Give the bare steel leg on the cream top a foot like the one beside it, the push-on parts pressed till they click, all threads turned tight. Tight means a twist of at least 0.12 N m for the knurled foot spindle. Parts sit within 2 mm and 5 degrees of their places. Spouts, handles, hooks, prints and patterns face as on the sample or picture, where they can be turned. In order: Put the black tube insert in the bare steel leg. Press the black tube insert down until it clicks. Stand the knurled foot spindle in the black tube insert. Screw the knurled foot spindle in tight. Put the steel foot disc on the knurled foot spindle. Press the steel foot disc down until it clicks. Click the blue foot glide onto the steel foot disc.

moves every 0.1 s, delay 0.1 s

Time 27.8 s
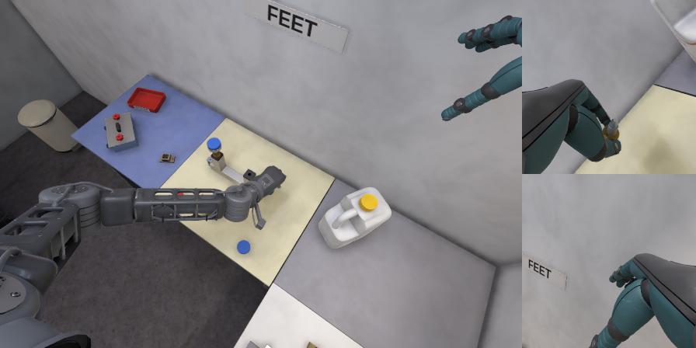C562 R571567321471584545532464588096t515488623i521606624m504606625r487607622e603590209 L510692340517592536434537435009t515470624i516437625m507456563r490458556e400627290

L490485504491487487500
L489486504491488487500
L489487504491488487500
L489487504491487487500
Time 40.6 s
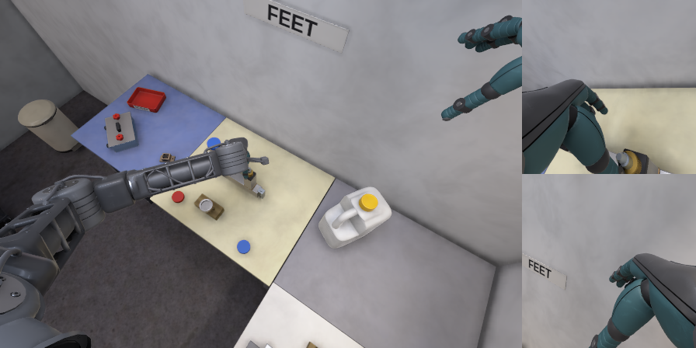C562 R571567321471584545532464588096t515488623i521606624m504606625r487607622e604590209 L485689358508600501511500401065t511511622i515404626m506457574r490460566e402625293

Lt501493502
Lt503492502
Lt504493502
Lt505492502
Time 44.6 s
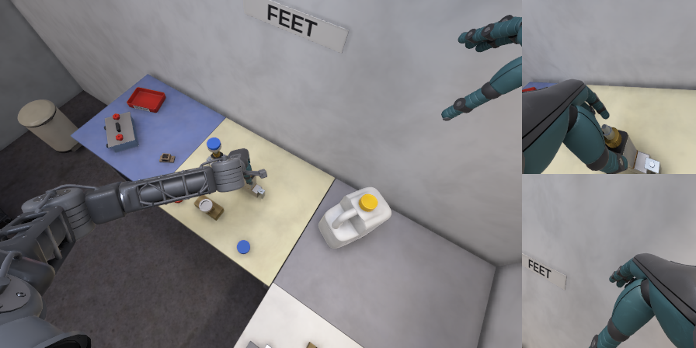C562 R571567321471584545532464588096t515488623i521606624m504606625r487607622e603590209 L489688347520598503512500401041t515492625i515415625m507456574r490460566e398627288

L499501500501500493500t500496500i500505500
L498501500501500487500
L495502499502500483500t500496500i500505500
L496502499502500483500t500497500i500505500
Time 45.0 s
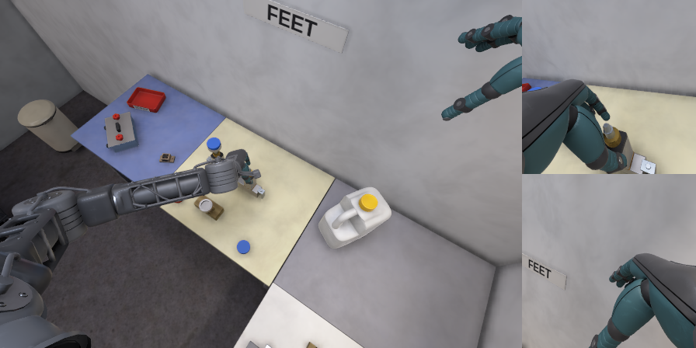C562 R571567321471584545532464588096t515488623i521606624m504606625r487607622e604590209 L489689347534594504512500401036t515488625i515419625m507456574r490460566e392626286

L497502498502500483500t500497500i500505500
L498501498501500485500t500497500i500505500
L498501499501500490500t500496500i500505500
Lt500496500i500505500
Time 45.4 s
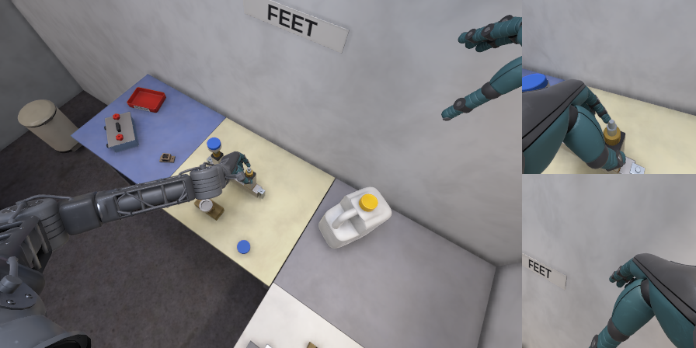C562 R571567321471584545532464588096t515488623i521606624m504606625r487607622e604590209 L488689347552585506512499401029t515485625i515425625m507456574r490460566e386625281

Lt500496500i500505500
Lt500495500i500505500
Lt500495500i500505500
Lt500495500i500505500
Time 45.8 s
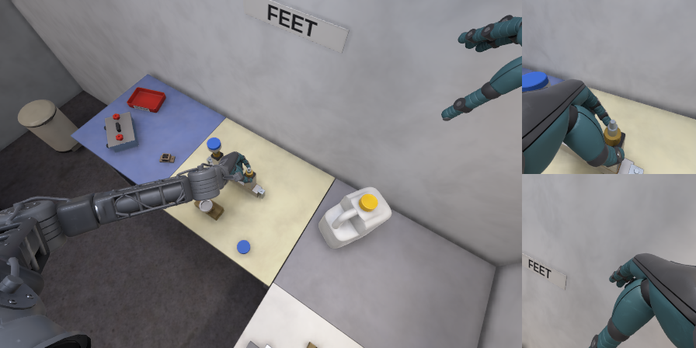C562 R571567321471584545532464588096t515488623i521606624m504606625r487607622e603590209 L488689347553585506512500401021t515479625i515431625m507457574r490460566e386625281

Lt500495500i500505500
Lt500495500i500505500
Lt500494500i499500500
Lt500496499i500505499
Lt501488496i502513496m500500498r500500498
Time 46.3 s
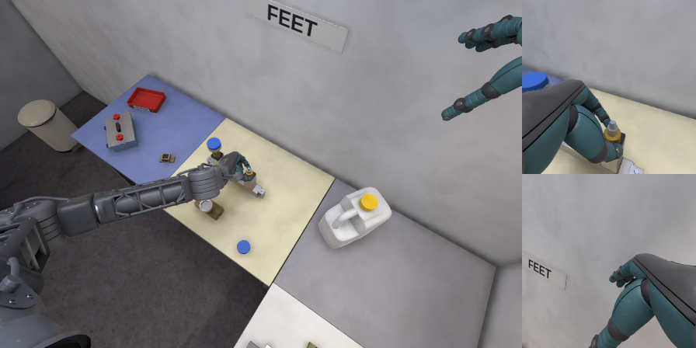C562 R571567321471584545532464588096t515488623i521606624m504606625r487607622e603590209 L488689347553585506512500401015t515475625i515433626m507457574r490460566e386625281

Lt501480494i503521493m500500497r500500497
Lt502476492i504524491m500500497r500500497
Lt502474492i504526490m500500497r500500497
Lm500500497r500500497
Lm500500497r500500497
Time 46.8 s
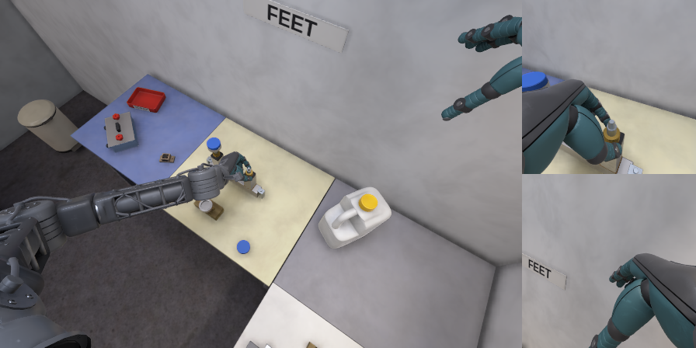C562 R571567321471584545532464588096t515488623i521606624m504606625r487607622e603590209 L488689347553585506512499401014t515475624i516435626m507456570r490460562e386625281

Lt503474491m500500497r500500497
hold
L499501500500500500500i504526490m500500497r500499497
L499501501500504500500
L498500502501509500500m500500497r500499498
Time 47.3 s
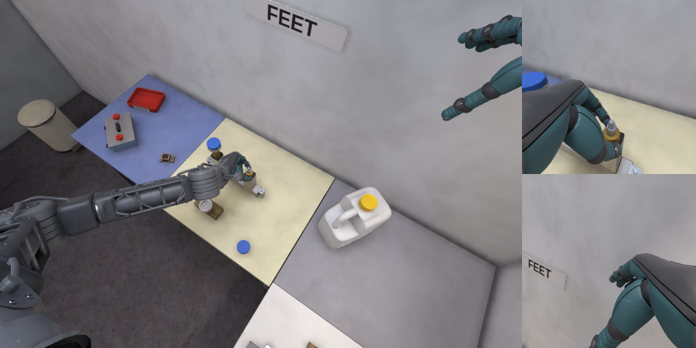C562 R571567321471584545532464588096t515488623i521606624m504606625r487607622e603590209 L488689347553585505512499401013t515474624i517435626m507456567r490460559e386625281

L499500502501512500500m500499498r500499499
L500499502501513500500m500499498r500499499
L501500501500512500500t500477492
L501500501500512500500r499499499
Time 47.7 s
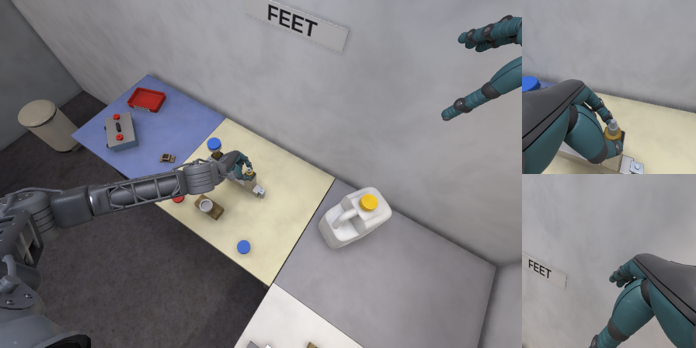C562 R571567321471584545532464588096t515488623i521606624m504606625r487607622e604590209 L488689347553585497495499400010t518472624i520439625m507455563r490458556e384619286

L501500500501511500500
L501500500501510500500
L501500500500508500500
L501500500500505500500
